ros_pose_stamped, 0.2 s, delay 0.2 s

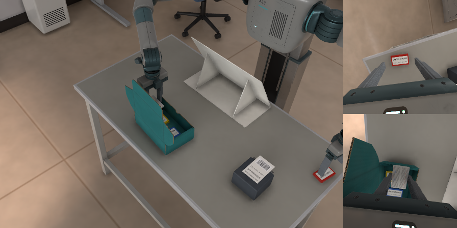R 653 -201 112, 0 -1 -100, -99 13 0, 54. L 369 536 77, 0 0 -100, 97 -23 0, 106. Base. Camera 1396 643 1285, -48 -47 -75, -71 71 1
right_pose: {position: {x: 0.6535, y: -0.2011, z: 0.1119}, orientation: {x: 0.658, y: -0.753, z: 0.001, w: 0.004}}
right_gripper: {position: 0.0541}
left_pose: {position: {x: 0.3690, y: 0.5363, z: 0.0767}, orientation: {x: 0.784, y: 0.621, z: -0.001, w: 0.001}}
left_gripper: {position: 0.1061}
base: {forward: 0.0000, left: 0.0000, turn_left: 0.000}

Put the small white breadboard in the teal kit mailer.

right_pose: {position: {x: 0.6591, y: -0.1675, z: 0.0390}, orientation: {x: 0.654, y: -0.756, z: 0.001, w: -0.002}}
right_gripper: {position: 0.0482}
left_pose: {position: {x: 0.3692, y: 0.5361, z: 0.0766}, orientation: {x: 0.784, y: 0.621, z: 0.000, w: 0.000}}
